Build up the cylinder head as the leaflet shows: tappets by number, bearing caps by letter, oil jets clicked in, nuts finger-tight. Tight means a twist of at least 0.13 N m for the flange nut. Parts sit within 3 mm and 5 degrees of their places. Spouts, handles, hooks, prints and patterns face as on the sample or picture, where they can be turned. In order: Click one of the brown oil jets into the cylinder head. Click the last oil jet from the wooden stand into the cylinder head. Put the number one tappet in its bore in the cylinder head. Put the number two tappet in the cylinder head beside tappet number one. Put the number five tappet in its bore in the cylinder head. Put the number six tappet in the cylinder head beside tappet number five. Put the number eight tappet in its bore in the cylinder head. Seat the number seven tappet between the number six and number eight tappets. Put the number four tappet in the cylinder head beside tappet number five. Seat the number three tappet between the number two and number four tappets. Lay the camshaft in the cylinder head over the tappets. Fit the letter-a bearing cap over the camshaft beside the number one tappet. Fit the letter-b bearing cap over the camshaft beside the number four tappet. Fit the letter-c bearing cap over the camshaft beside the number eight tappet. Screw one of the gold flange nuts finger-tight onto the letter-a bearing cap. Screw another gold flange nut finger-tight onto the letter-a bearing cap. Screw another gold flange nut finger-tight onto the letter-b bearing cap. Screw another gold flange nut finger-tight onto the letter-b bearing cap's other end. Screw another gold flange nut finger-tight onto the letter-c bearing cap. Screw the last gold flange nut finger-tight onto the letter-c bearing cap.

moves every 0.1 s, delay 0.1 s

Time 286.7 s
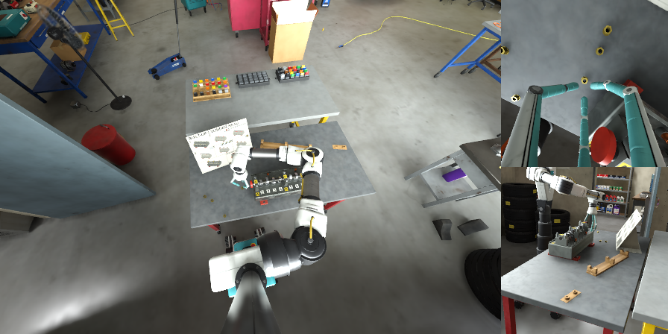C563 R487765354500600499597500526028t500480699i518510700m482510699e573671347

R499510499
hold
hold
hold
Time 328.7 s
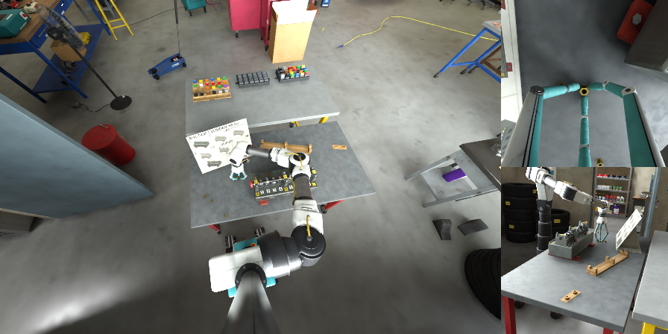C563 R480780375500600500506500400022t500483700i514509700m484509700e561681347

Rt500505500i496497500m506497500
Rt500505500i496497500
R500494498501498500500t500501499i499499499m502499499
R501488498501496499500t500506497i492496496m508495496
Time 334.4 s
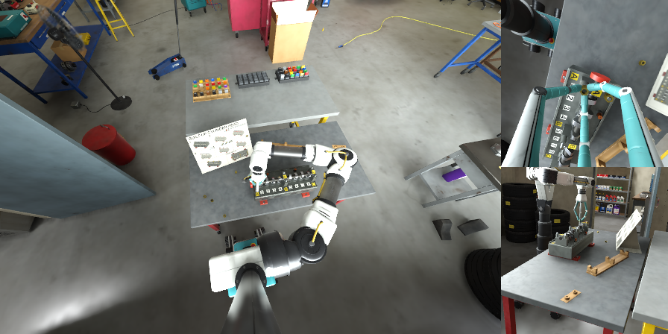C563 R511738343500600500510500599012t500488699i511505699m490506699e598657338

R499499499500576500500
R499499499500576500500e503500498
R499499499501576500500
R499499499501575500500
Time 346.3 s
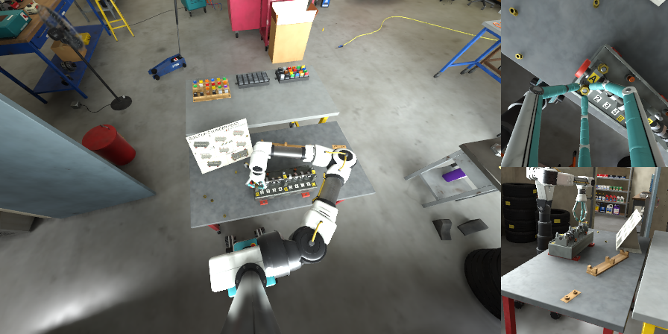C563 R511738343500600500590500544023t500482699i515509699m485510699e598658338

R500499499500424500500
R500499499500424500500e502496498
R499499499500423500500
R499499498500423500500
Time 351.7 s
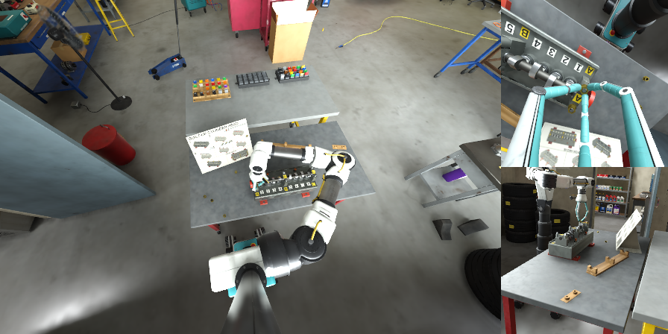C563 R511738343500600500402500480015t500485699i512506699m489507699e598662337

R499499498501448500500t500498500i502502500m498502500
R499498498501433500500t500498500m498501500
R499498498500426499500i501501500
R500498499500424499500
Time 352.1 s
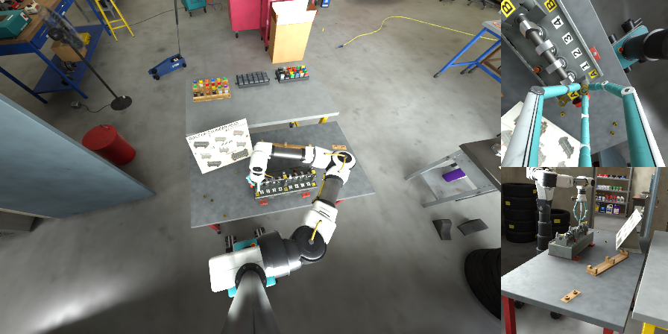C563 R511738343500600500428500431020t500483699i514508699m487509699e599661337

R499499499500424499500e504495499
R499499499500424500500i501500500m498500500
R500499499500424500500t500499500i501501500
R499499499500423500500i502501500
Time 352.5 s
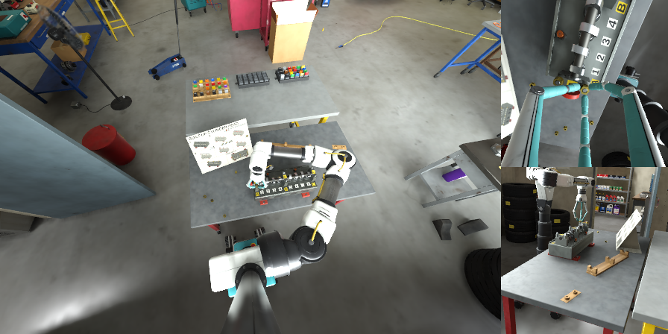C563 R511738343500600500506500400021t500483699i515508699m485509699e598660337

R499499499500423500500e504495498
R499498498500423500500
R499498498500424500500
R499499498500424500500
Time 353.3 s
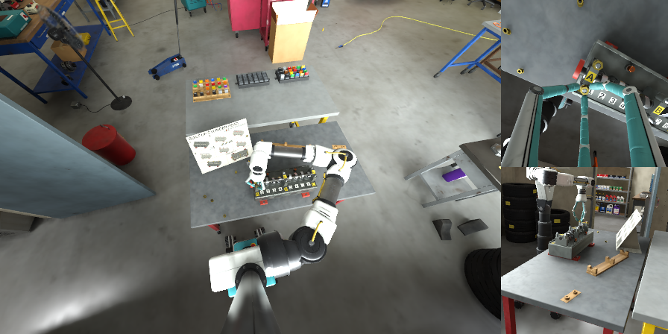C563 R511738343500600500597500523024t500482699i516509699m485509699e599658337

R499499499500423500500
R499499499500423500500e501495499
R499499499500424500500
R499498499500424500500
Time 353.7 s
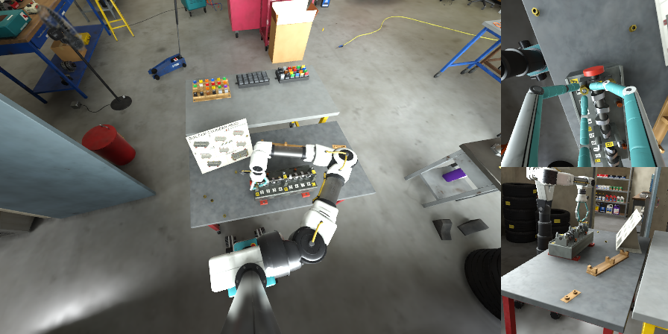C563 R511738343500600500545500589024t500482699i516509699m485509699e598657337

R499498498500424500500
R500499498500424500500
R499499498500427500500m499500500e503498498
R499499499500447500500
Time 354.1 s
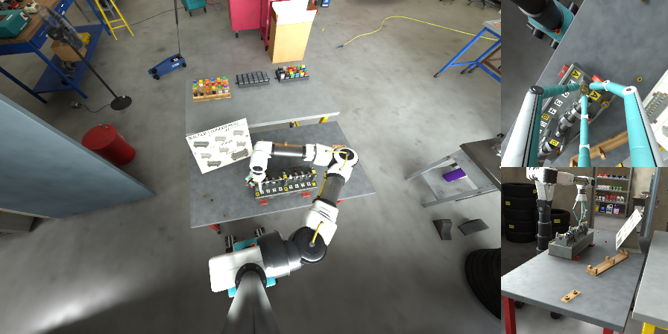C563 R511737343500600500461500592024t500482699i516509699m485509699e598656338

hold
hold
hold
hold
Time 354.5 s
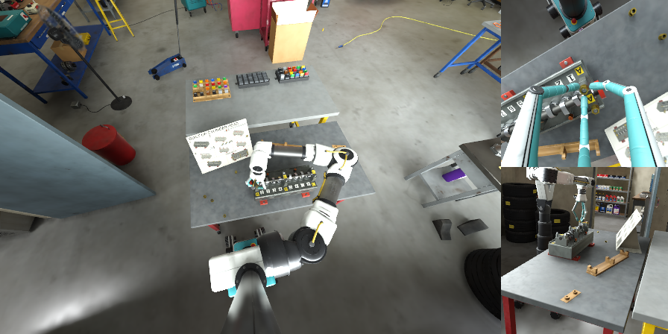C563 R511738343500600500432500573024t500482699i516509699m484509699e598656338

hold
R499499498501515500500t500504500i497498500m504498500
R499499499501528500500
R499499498500528500500
R499499499500519500500t500499500i497498500m504498500
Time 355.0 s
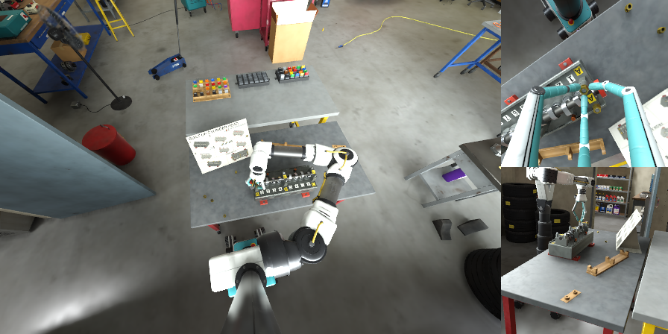C563 R511738343500600500441500581018t500485699i514508699m486508699e598656338

R499499499500509500500i497498500m499500500
R499499499500506500500m499500500
R499499498500511500500t500502499m504497498
R500499498500520500500t500507498i492496497m510494497
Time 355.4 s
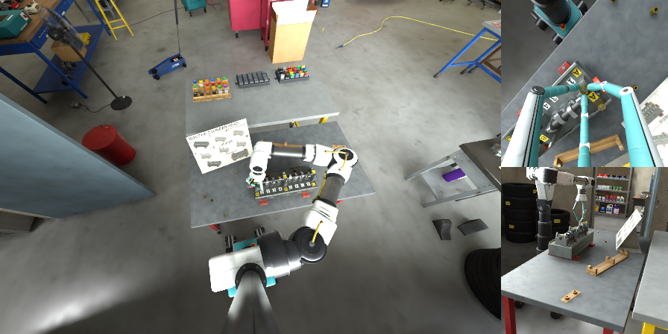C563 R511738343500600500456500590018t500484699i512506699m487508700e598656338

R500499499500538500500e502499498
R499499499500556500500i491496497m509493497
R499499499500569500500t500507498i489495496m510492496
R499499498500575500500t500509497i487495495m512490495
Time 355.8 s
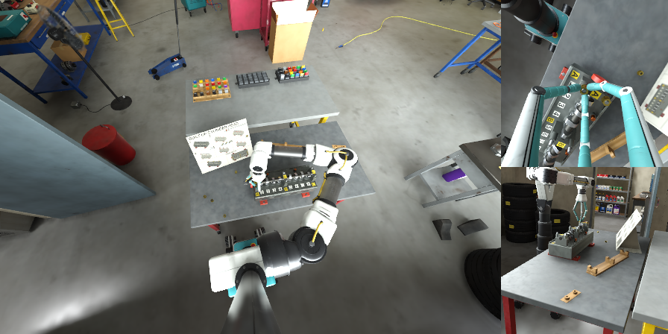C563 R511738343500600500491500600015t500485699i512505699m489508699e598656338

R499499498500577500500e503502498
R499499498501578500500
R499499498501578500500t500510497i486494494m514489494
R499499498500577500500t500511497i484492494m516488493
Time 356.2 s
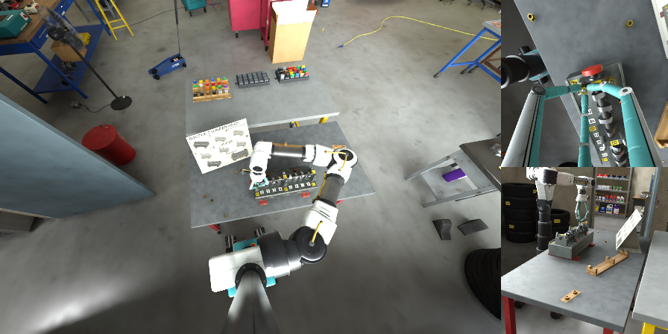C563 R511738343500600500570500572014t500486698i511506699m489508699e598657337

R499499498500577500500t500512496i483492493m517487492e504503498
R499499498500577500500i482491492m518487491
R499499498500578500500m518488492
R498499498501578500500i482490492e504504498
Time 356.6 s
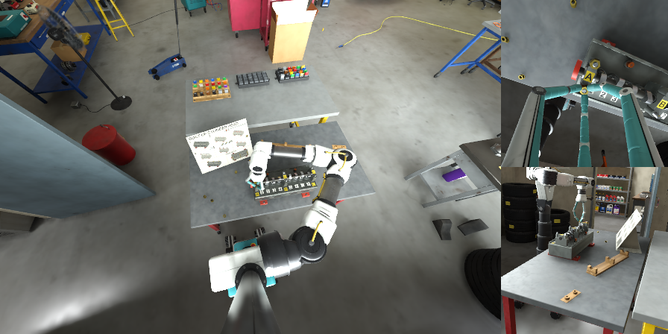C563 R511738343500600500600500492013t500487698i511506699m489507699e598658337

R498499498501578500500
R498499498501577500500e504503498
R498499499500577501500
R498499499500577501500e505503497
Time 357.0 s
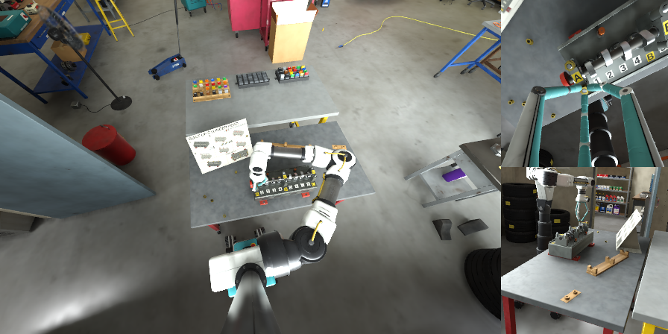C563 R511739343501600501557500418013t500487698i511506699m489506699e598660337

R498499499500578501500
R498499499500578500500m518490492
R498499499500578500500e503503498
R499499499500578500500
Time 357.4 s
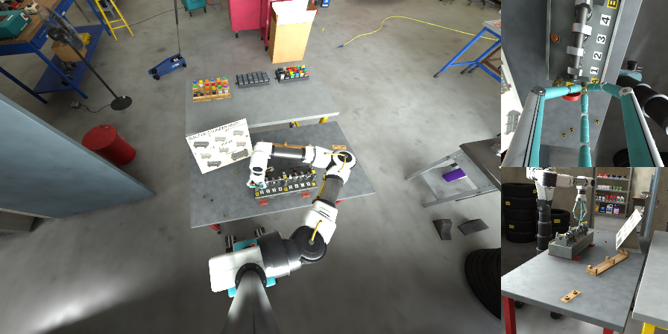C563 R511738343500600500473500404013t500487698i511505699m490506699e598661337

R499499499501578500500
R499499499501573500500
R499499499500553500500e502501498
hold
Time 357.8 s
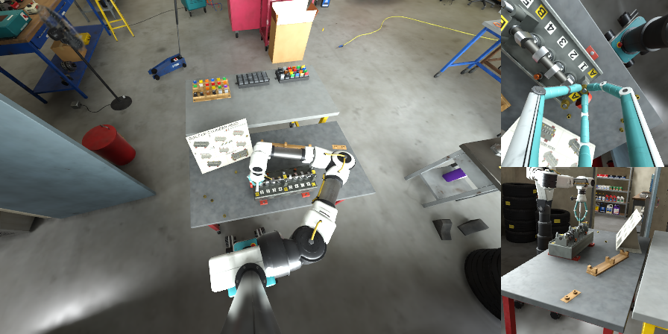C563 R511738343500600501409501459013t500487698i511505699m490507699e598662337

R499499499500511500500
hold
hold
hold
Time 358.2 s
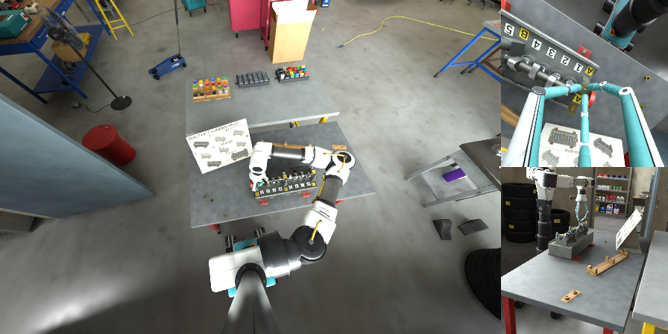C563 R511738343500600500401500483013t500487698i511505699m490507699e598662337

R499499499500499500500t500506498i491496497m509495497
R499499499500498500500t500501500i500500501m500500501
R499499499500495500500t500499500i501500500m499501500
R499499499500488500500t500498500i501501500m499501500
R499499499500468500500i501501499m499501499
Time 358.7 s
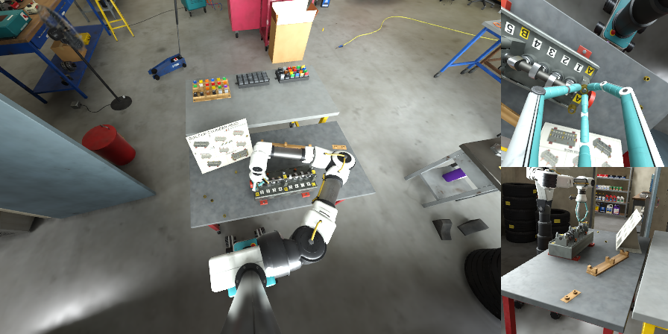C563 R511738343500600500402500481016t500485699i512506699m488507700e598662337

R499499499500447500500t500499500
R499499499500431500500
R499499499500425499500i502501500m498501500e503496499
R499499499500423499500m498501500
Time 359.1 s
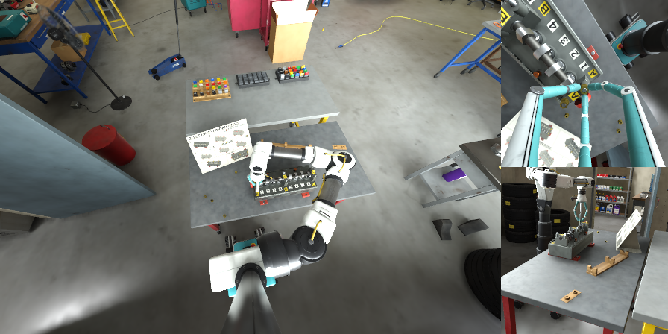C563 R511738343500600500422500437018t500484698i513507699m487508699e599662337

R499499499500422499500
R499499498500422500500e504495498
R500499498500421500500t500499501i501501501m499500501
R500499498500421500500t500498501
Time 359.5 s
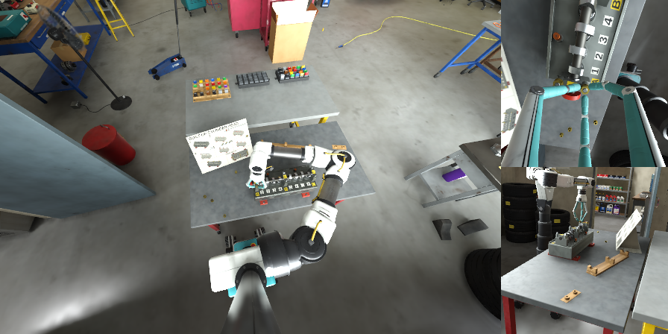C563 R511738343500600500499500400021t500484699i515508699m485509699e598660337

R499498498500421500500
R499499499500422500500m499500500e503496498
R499499499500422500500
R499499499500422500500
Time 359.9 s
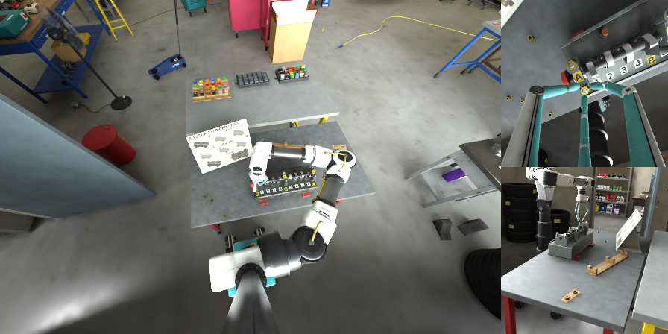C563 R511738343500600500577500437024t500482699i516509700m484509700e599659337

R499499498500426499500
R499499499500446500500
R499499499500470500500
hold
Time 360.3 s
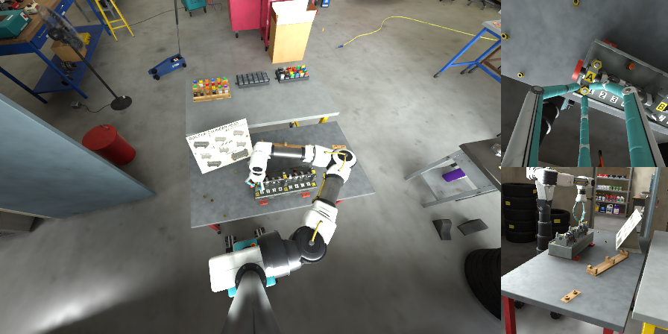C563 R511738343500600500599500513024t500482699i516509700m484509700e598658338

hold
hold
hold
R499499498500483500500t500505500i495498500m504497500e504495498
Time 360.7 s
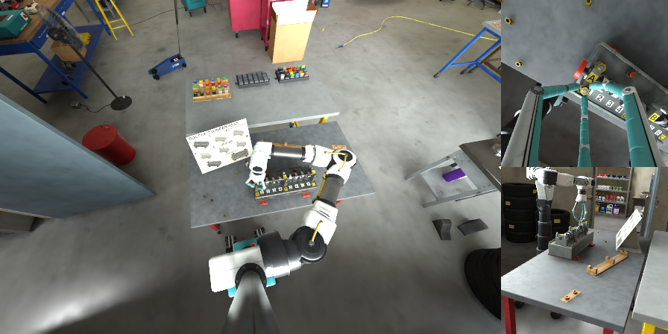C563 R511738343500600500597500523024t500482699i516509700m484509700e598659337

R499499498500470500500
R499498499501471500500t500505500i495497500m505498500
Rt500505500i495497500m505498500
R500499499500495500500t500505500i500499500m501500500
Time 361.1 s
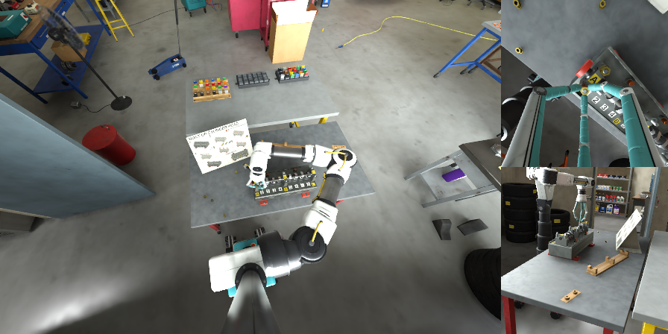C563 R511739343500600500589500545016t500487700i512508700m487507700e598658338

R500499499500502500500t500504498i494496497m507497497
R500499499500510500500t500510495i486491493m515492493
R500499499500519500500t500517492i477487489m523487489
R499499498500537500500t500518493i477487490
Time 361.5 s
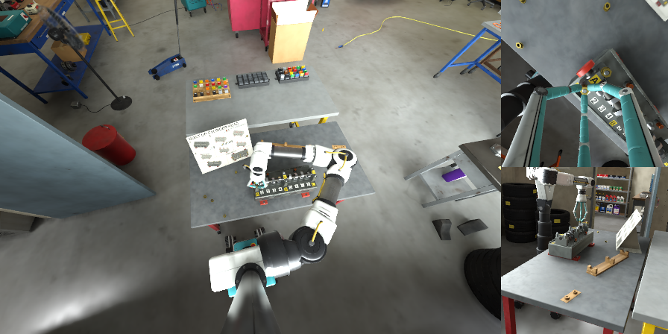C563 R511739343500600500588500547013t500488699i511506699m488506699e599658337

R499499498500554500500i477488490
R499499499500566500500e501501499
R500499499500569500500
R500499498500563500500m521486491
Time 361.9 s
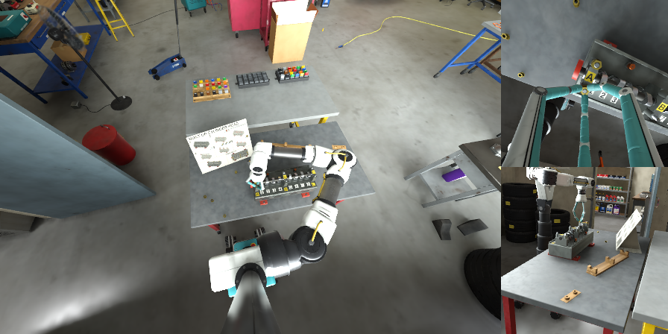C563 R511739343500600500600500497011t500489698i511506699m489507699e599659337

R500499498500553500500
R499499498500542500500
R499499498500534500500
R499499498500529500500
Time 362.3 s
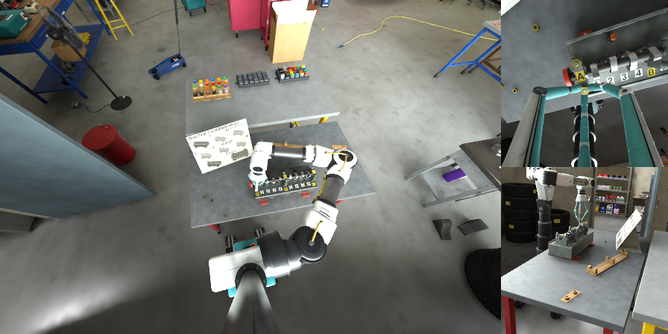C563 R511738343500600500578500437011t500488699i511506699m489506699e599659337

R499499498500527500500t500517494i476490490m520486491
R499499498500526500500
R500499499500527500500
R500499499500527500500
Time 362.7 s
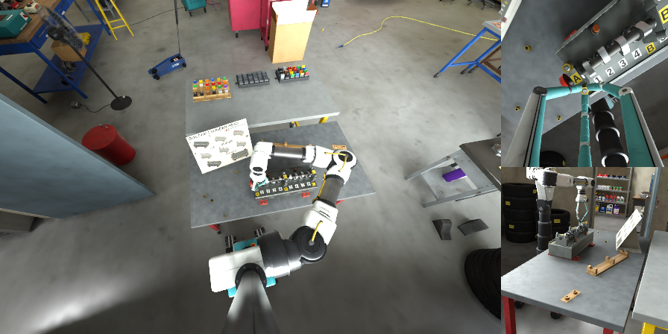C563 R511738343500600500553500415011t500488699i512505699m490507699e599659337

R500499498500527500500i475492490m518484491e502498498
R500499498500524499500
R500499498500521499500
R500499498500517500500i474494490m517482491
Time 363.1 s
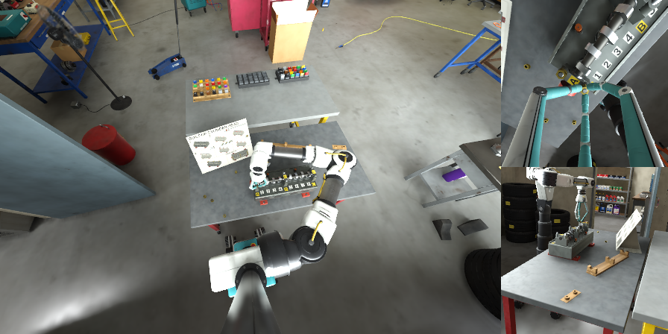C563 R511739343500600500526500403012t500488699i512504699m491507699e599660337

R500499498500513500500
R500499498500510500500
R500499498500508500500i473496490m515480491
R500499498500506500500
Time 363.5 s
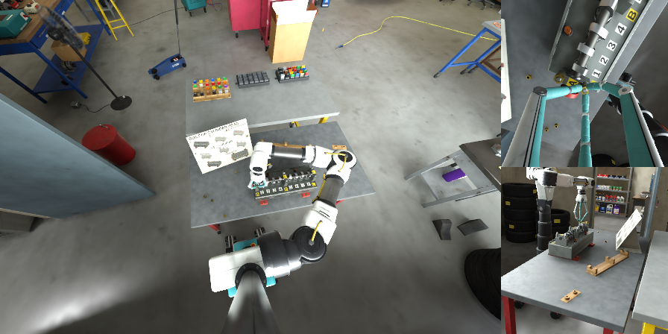C563 R511739343500600500509500400012t500488699i512504699m491508699e599660337

R500499498500505500500
Ri472497490m515479491
hold
Rt501517494i471498490m514478491
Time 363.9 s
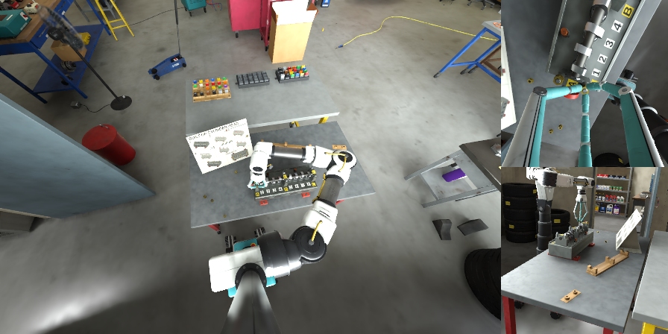C563 R511739343500600500503500400012t500488699i512504699m491508699e599660337

hold
Rm514477490
hold
Rt500509497i486498496m508490496
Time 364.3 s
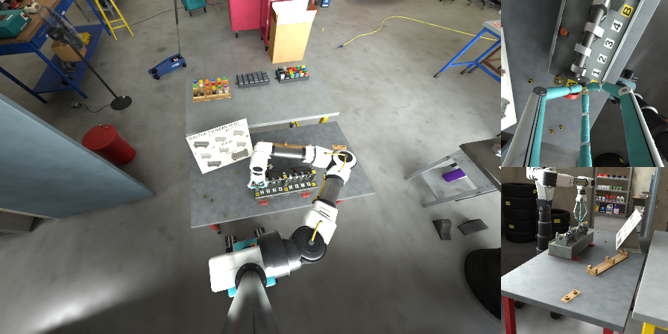C563 R511739343500600500503500400012t500488699i512504699m490507699e599660337

Rt500501500i500500501m501500500
R500496498t500499500i501501500m499501500
R500492498t500499500i501501500m498500500
R498483500t500499499i501502499m498500499
R496471502501499500500t500499500i502502500m498501500
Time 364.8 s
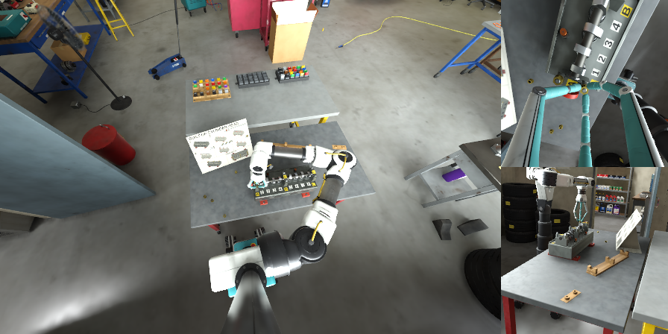C563 R511738343500600500503500400016t500485699i514505700m489509699e599660337

R490464509501496500500t500495500i505504500m494503500
R482463519500492499500t500495500i504504500
R471471532500487499500t500496500m496501500
R461485543500483500500i500502500
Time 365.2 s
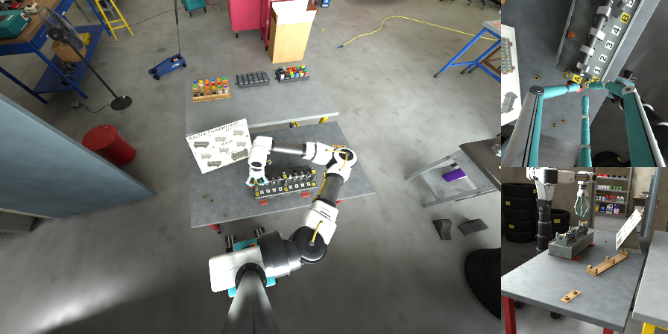C563 R509728346500600501506501400026t500481699i518508699m484511699e596656339

R455503551500481500500i500501500m499499500
R453520553500480500500e452508520
R454535551501480500500e453515517
R457547549501481500500e453520514
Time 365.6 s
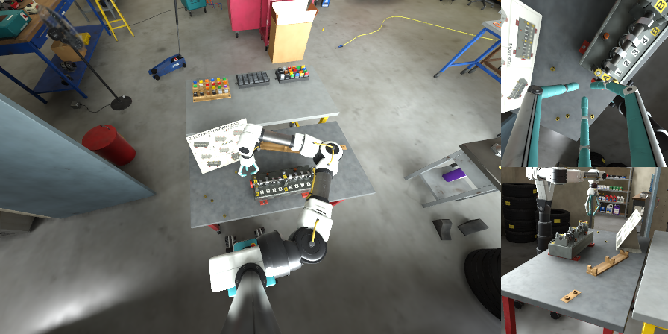C563 R495727361501600499526499404028t500480699i518510699m482510699e582655346

R460555545501482501500
R463559543501483501500
R468562536502485500500
R475562529502488500500
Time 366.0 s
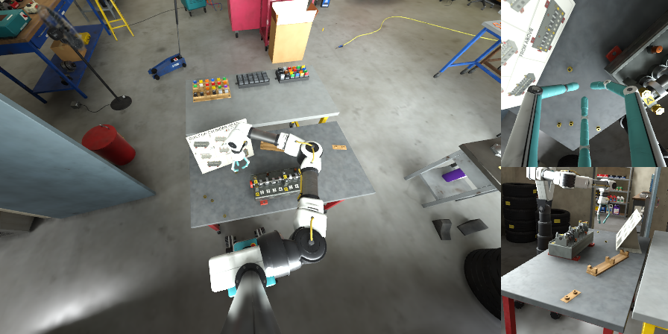C563 R482743377501600499546499411028t500480699i518510699m482510699e566663350

R482558520502492500500
R490552512502495501500
R495540505
R499528501
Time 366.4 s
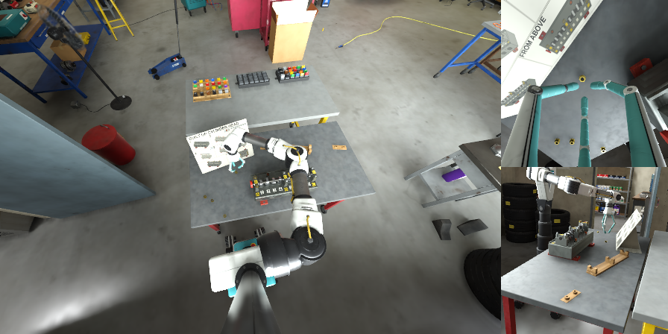C563 R475763385501600499556499417028t500480699i518510699m482510699e555672350

R499515499
R499507499
R499502499500500500500
hold
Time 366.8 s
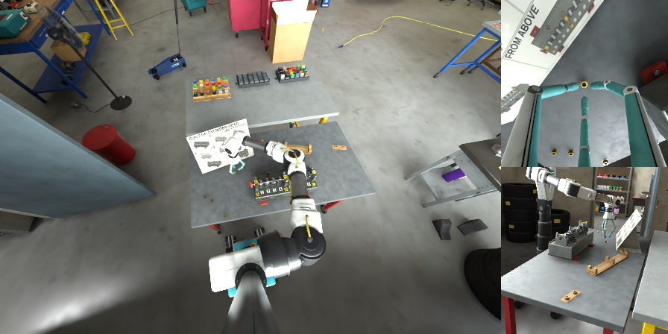C563 R475771386500600501557500418028t500480699i518510699m482510699e554676349

hold
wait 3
R500504498
R500511498
R500520498
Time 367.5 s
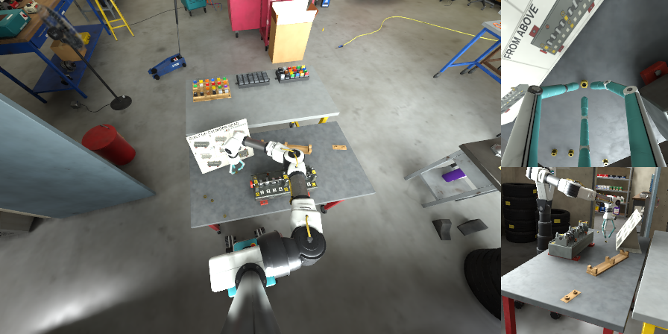C563 R475771386500600500557500418028t500480699i518510699m482510699e553677349

R499525499
R499523499
R499516499
R499508499
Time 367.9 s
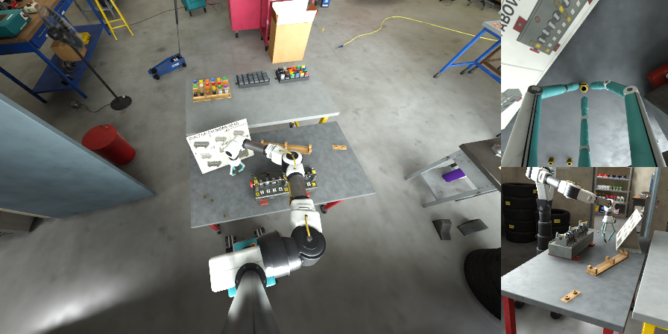C563 R475778386500600500557500418028t500480699i518510699m482510699e552680348

hold
hold
hold
Rt500502500i498499500m501499500
Rt500504500i496498500m503498500
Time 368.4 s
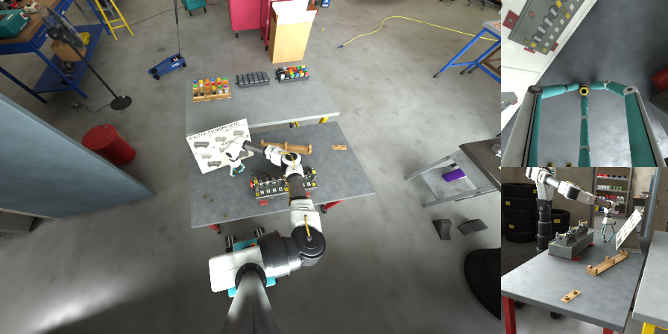C563 R475781386500600500557500418028t500480699i518510699m482510699e551682348

Ri496498500
Rt500504500i496498500m503498500
Rt500504500i496498500m503498500
Rt500504500i496498500m503498500
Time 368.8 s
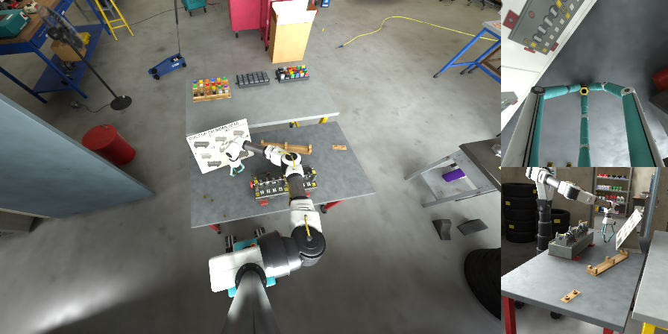C563 R475781386500600500557500418019t500485699i513508699m486508699e551682348

R501495498500499500500t500504500i496498500m503498500
R503490498500497500500t500499500i499500500m500501500
R509480496500491500500t500504498i494496497m506497498
R516471495500483500500t500509496i487492494m513493495
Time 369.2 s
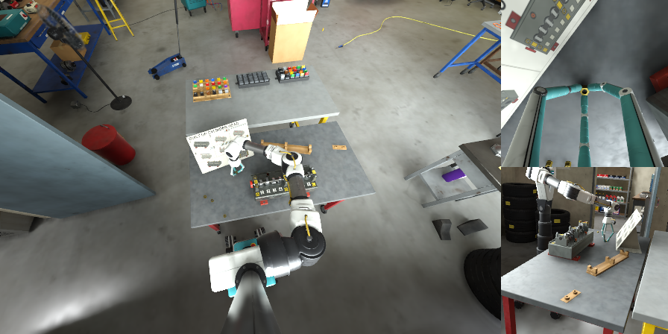C563 R476779385500600500558500419016t500486699i512507700m487507699e552681348

R528461492500472500500t500514495i483490492m517490493
R538453489500461500500
R547451487500452500500t500512496
R552452485500447499500
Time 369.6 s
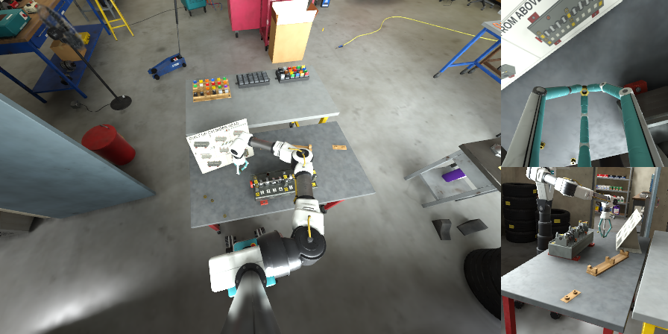C563 R485767383500600501582501442012t500488698i510506699m488507699e563674349

R555457484499444499500
R556461484499443499500
R556466484499442499500
R556470484499442499500e553480477
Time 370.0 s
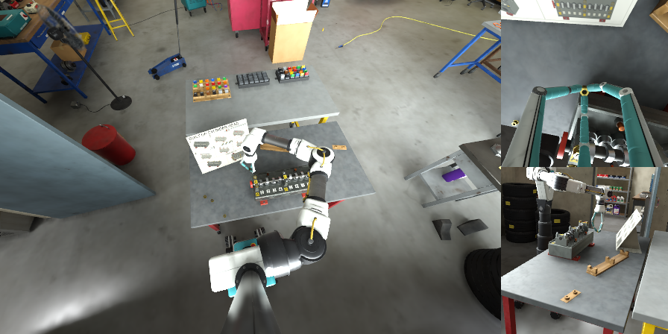C563 R503753379500600501600500502012t500488698i510506699m488507699e582666345

R556473484499442499500e552480474
R555473484499442500500
R555474485500442500500
R555474484500442499500
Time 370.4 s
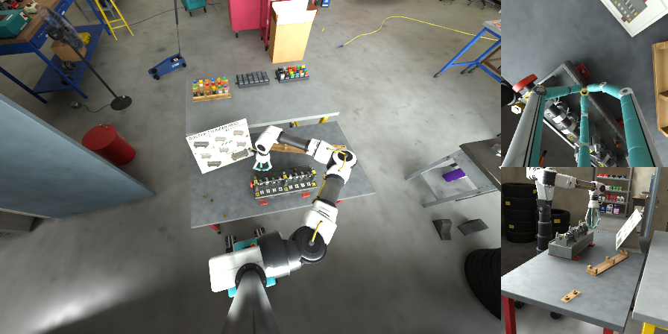C563 R522744374500600500578500563012t500488698i510506699m488507699e599659337

R556474484500442499500
R555474484499443499500
R553477485499445499500
R548481486500449499500
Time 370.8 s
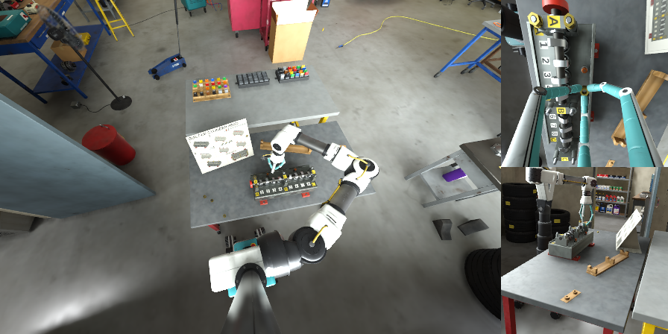C563 R540735369500600501524500597012t500488698i510506699m488507699e614655325

R539488488500458499500i485491494m517491493
R530493491500468500500
R518498495499480500500
R509502497499489499500
